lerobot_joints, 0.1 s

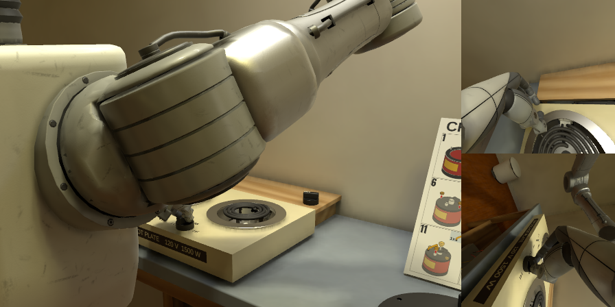R joints 106 25 -96 131 -154 60 -127, 427 123 90, 64 8 -77, -5 100 6, 0, tips 17 38 133, 18 60 135, 7 49 68, -11 46 60. L joints 44 64 -38 124 45 -95 88, 634 323 130, 3 -13 -99, -87 -50 4, 6, tips 17 -34 122, 19 -67 123, 7 -47 80, -11 -43 71. Torso joints 635. Base. Camera -159 -488 412, 75 62 -23, 64 -77 -2
{"right_j1.pos": 106.2, "right_j2.pos": 25.5, "right_j3.pos": -95.8, "right_j4.pos": 131.4, "right_j5.pos": -153.6, "right_j6.pos": 59.5, "right_j7.pos": -127.4, "right_grip.pos": 0, "right_thumb_x.pos": 16.6, "right_thumb_y.pos": 38.4, "right_thumb_z.pos": 133.2, "right_index_x.pos": 18.0, "right_index_y.pos": 59.7, "right_index_z.pos": 134.8, "right_middle_x.pos": 7.0, "right_middle_y.pos": 48.8, "right_middle_z.pos": 67.9, "right_ring_x.pos": -10.8, "right_ring_y.pos": 46.3, "right_ring_z.pos": 60.1, "left_j1.pos": 44.2, "left_j2.pos": 63.7, "left_j3.pos": -37.9, "left_j4.pos": 123.5, "left_j5.pos": 45.0, "left_j6.pos": -95.4, "left_j7.pos": 88.2, "left_grip.pos": 6, "left_thumb_x.pos": 17.0, "left_thumb_y.pos": -34.5, "left_thumb_z.pos": 122.4, "left_index_x.pos": 18.6, "left_index_y.pos": -66.8, "left_index_z.pos": 123.4, "left_middle_x.pos": 7.0, "left_middle_y.pos": -46.6, "left_middle_z.pos": 80.0, "left_ring_x.pos": -10.7, "left_ring_y.pos": -43.4, "left_ring_z.pos": 71.5, "t1.pos": 635.0, "forward.pos": 0.0, "left.pos": 0.0, "turn_left.pos": 0.0}

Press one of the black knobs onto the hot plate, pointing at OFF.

{"right_j1.pos": 106.1, "right_j2.pos": 25.5, "right_j3.pos": -95.8, "right_j4.pos": 131.6, "right_j5.pos": -153.8, "right_j6.pos": 59.6, "right_j7.pos": -127.4, "right_grip.pos": 0, "right_thumb_x.pos": 16.6, "right_thumb_y.pos": 37.4, "right_thumb_z.pos": 133.2, "right_index_x.pos": 18.0, "right_index_y.pos": 58.7, "right_index_z.pos": 134.8, "right_middle_x.pos": 7.0, "right_middle_y.pos": 48.3, "right_middle_z.pos": 68.2, "right_ring_x.pos": -10.8, "right_ring_y.pos": 46.1, "right_ring_z.pos": 60.4, "left_j1.pos": 44.0, "left_j2.pos": 63.7, "left_j3.pos": -38.0, "left_j4.pos": 123.5, "left_j5.pos": 44.9, "left_j6.pos": -95.3, "left_j7.pos": 88.2, "left_grip.pos": 6, "left_thumb_x.pos": 17.2, "left_thumb_y.pos": -35.0, "left_thumb_z.pos": 122.7, "left_index_x.pos": 18.6, "left_index_y.pos": -66.8, "left_index_z.pos": 123.4, "left_middle_x.pos": 7.1, "left_middle_y.pos": -46.8, "left_middle_z.pos": 79.7, "left_ring_x.pos": -10.7, "left_ring_y.pos": -43.4, "left_ring_z.pos": 71.0, "t1.pos": 635.4, "forward.pos": 0.1, "left.pos": -0.1, "turn_left.pos": 0.0}
